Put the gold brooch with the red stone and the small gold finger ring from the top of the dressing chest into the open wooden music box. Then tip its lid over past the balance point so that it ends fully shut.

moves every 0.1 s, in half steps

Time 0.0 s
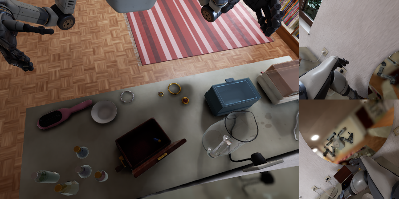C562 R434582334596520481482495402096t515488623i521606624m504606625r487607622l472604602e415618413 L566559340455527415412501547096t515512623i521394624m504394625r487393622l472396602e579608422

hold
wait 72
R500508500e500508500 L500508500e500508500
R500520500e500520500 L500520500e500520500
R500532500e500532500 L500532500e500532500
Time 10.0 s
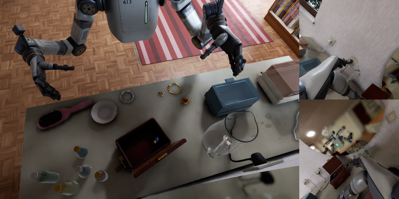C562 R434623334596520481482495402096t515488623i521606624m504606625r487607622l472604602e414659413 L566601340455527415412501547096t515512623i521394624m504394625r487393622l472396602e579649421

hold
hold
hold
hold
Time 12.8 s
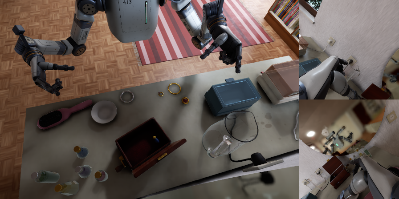C562 R434623334596520481482495402072t515488623i516604624m505545586r490542586l477545592e414659413 L566601340455527415412500547072t515512623i515394624m506456575r490460567l479461560e579649421

Rm501495480r502494470l504484459
Rr500499493l500499480
Rr500500498l501500497
R504502500500498502500t500506502i500494502r500500497l501500497
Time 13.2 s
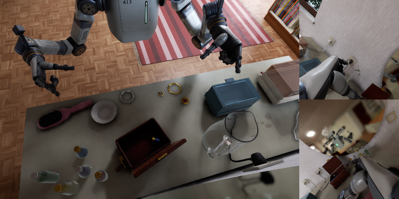C562 R434623334596520481482495402071t515488623i515605624m506544575r490540568l479538562e414659413 L566601340455527415412500547072t515512623i515394624m506456575r490460567l479461560e579649421

R522510501498494506500t500512501i500489501
R546518503498490514500t500511501i500488501r500500499
R568526504499484520500t500510499i500489496
R584534506497480524500t500509494i500488488
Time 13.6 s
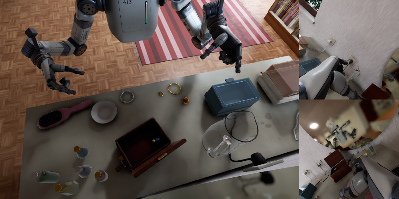C562 R446628335594531490492492401048t515502624i515588623m506544574r490540566l479539560e415660413 L566601340455527415412501547072t515512623i515394624m506456575r490460567l479461560e579649422

R590536508497478526500t500511488i501487483
R592536509497478528500t501511484i501490487
R592534509497478528500t501510488i500497494e503500480
R592534509497478526500t500505493i500497498e505502474
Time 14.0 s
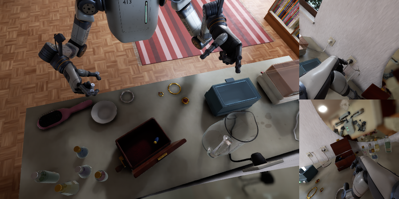C562 R466636338587549504511490401028t517517608i516577608m506544574r490540566l479539559e416660411 L566601340455527415412501547072t515512623i515394624m506456575r490460567l479461560e579649422

R594534511497480526500t500503498i500497500e505500472
R592534515497482524500i500499500e507500470
R592534515497484522500t500504499i500497499m500500499r500500499l500500499e515504468
R592534515498486518500t500501500i500499500m500500499r499500500l500501500e525506467
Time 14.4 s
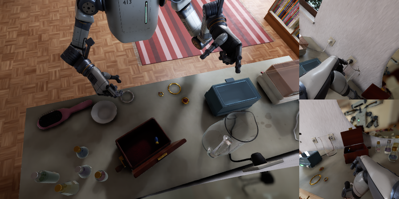C562 R486645342576564514526490404024t516520606i517573607m506544574r490540566l479539559e418660405 L566601340455527415412501547072t515512623i515394624m506456575r490460567l479461560e579649421

R593534517498486518500t500502499i501496499r500500499e535508467
R591532520498486518500t501500500i500501500m500500501r500500501l500500501e543508467
R593532521498486516500t501500500e549508467
R595534523498486516500t500499500e555508466
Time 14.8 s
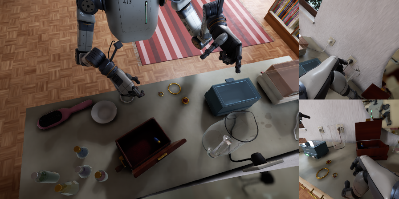C562 R505652347565573521538493408023t517520606i517574607m506544575r490540566l478539560e427662398 L566601340455527415412501547072t515512623i515394624m506456575r490460567l479461560e579649422

R593534521496486518500e559506468
R589530522496486516500e561502472
R573524518498490512500e549500477
R550518513500492510500e527496477
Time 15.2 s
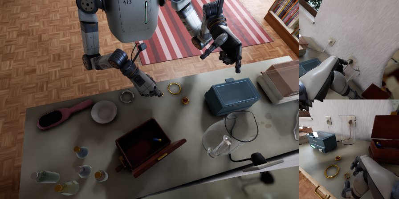C562 R522658351554580525546496412024t517520606i517574607m506544575r490540567l478539560e439663392 L566601340455527415412501547072t515512623i515394624m506456575r490460567l479461560e579649421

R524508505e510494484
hold
hold
hold
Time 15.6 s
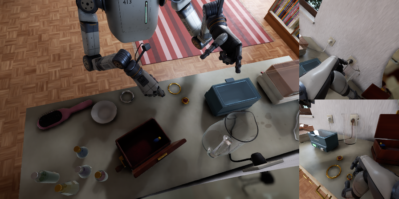C562 R524659352553581526548497412024t517520606i517574607m506544575r490540567l478539560e440662389 L566601340455527415412501547072t515512623i515394624m506456575r490460567l479461560e579649422

hold
hold
hold
hold
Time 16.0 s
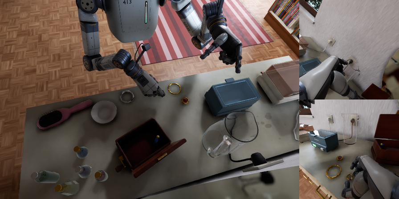C562 R524659352553581526548497412024t517520606i517574607m506544575r490540567l478539560e440662390 L566601340455527415412501547072t515512623i515394624m506456575r490460567l479461560e579649422

hold
hold
hold
hold
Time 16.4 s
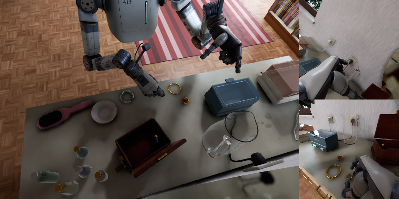C562 R524659352553581526548497412024t517520606i517574607m506544575r490540567l478539560e440662390 L566601340455527415412500547072t515512623i515394624m506456575r490460567l479461560e579649422

hold
hold
hold
hold
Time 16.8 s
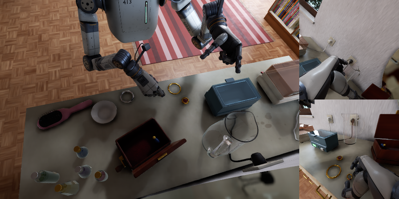C562 R524659352553581526548497412024t517520606i517574607m506544575r490540567l478539560e440662390 L566601340455527415412501547072t515512623i515394624m506456575r490460567l479461560e579649422

hold
hold
hold
hold
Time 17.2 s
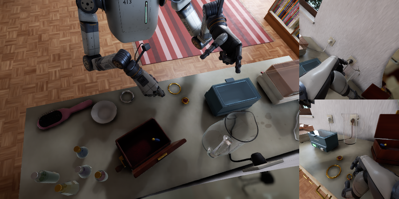C562 R524659352553581526548497412024t517520606i517574607m506544575r490540567l478539560e440662390 L566601340455527415412501547072t515512623i515394624m506456575r490460567l479461560e579649422

hold
hold
hold
hold
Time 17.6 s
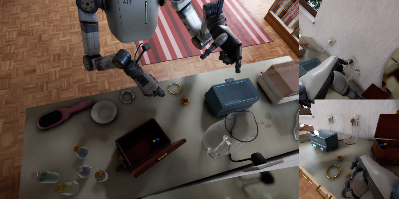C562 R524659352553581526548497412024t517520606i517574607m506544575r490540567l478539560e440662390 L566601340455527415412501547072t515512623i515394624m506456575r490460567l479461560e579649422

hold
hold
hold
hold
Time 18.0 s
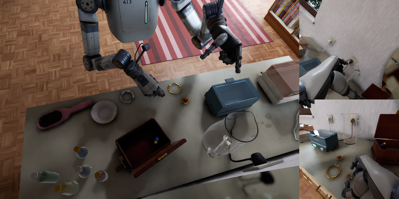C562 R524659352553581526548497412024t517520606i517574607m506544575r490540567l478539560e440662390 L566601340455527415412501547072t515512623i515394624m506456575r490460567l479461560e579649422

hold
hold
hold
hold
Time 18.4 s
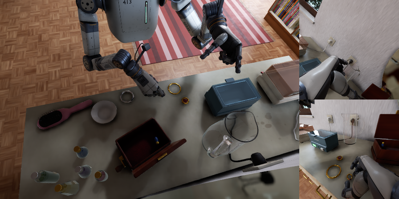C562 R524659352553581526548497412024t517520606i517574607m506544575r490540567l478539560e440662390 L566601340455527415412501547072t515512623i515394624m506456575r490460567l479461560e579649422

hold
R510520490498504500500
R518538482498506500500e496502502
R516542486500506500500e486498496
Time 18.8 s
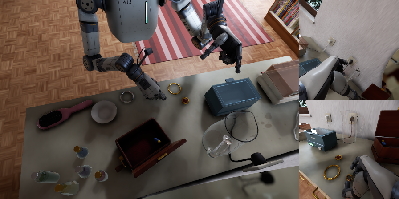C562 R526664350554581524545496411024t517520606i517574607m506544575r490540567l478539560e440662390 L566601340455527415412501547072t515512623i515394624m506456575r490460567l479461560e579649421

R508536490
R504530494
R502524498
R500514500
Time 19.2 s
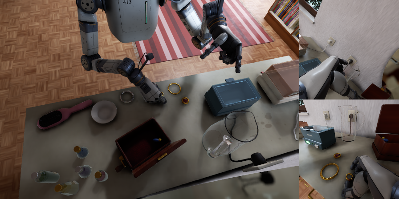C562 R527668348554581523544495410024t517520606i517574607m506544575r490540567l479539560e438662390 L566601340455527415412501547072t515512623i515394624m506456575r490460567l479461560e579649421

hold
Rt499501501r500500499
hold
Rt499503501i500497501
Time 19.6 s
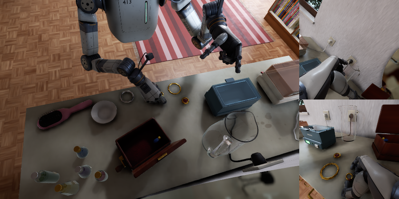C562 R527668348554581523544496410024t518520606i517574607m506544575r490540566l479539560e438662390 L566601340455527415412501547072t515512623i515394624m506456575r490460567l479461560e579649421

Rt499504501i500496501
Ri500495500
Rt499503500i501495500
Rt499504500i501495500
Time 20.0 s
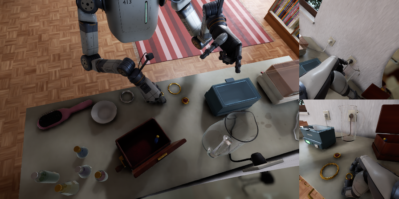C562 R527668348554581523544496410018t518523606i517568608m506544575r490540566l479539560e438662390 L566601340455527415412501547072t515512623i515394624m506456575r490460567l479461560e579649421

Ri501495500
Rt499503500i500495500
Rt499503500i500495500
Rt499504500i500495500
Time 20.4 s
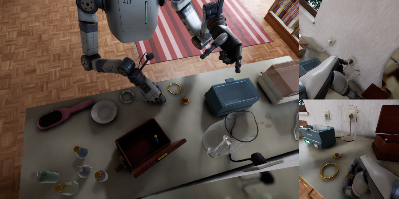C562 R527669348554581522544495410011t518526606i518562608m506543575r490540566l479539560e438662390 L566601340455527415412501547072t515512623i515394624m506456575r490460567l479461560e579649421

Rt499504500i501495500
Rt499501500i501498499
Rt499504499i501495497m500500498r500501499l500500498
Rt499507497i501491494m500500497r500500497
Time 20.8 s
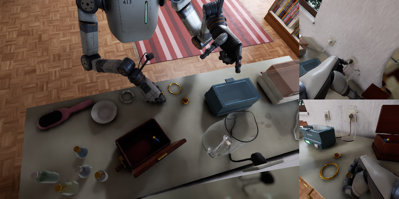C562 R527669348554581522544495410010t519528607i518562609m506544573r490540565l479539559e438662390 L566601340455527415412501547072t515512623i515394624m506456575r490460567l479461560e579649421

Rt499509496i501490494m500500497l501500497
Rt499508496i502489494m500500497r500500497
Ri502489494m500500497r500500497l501501497
Rm500500497r500500497
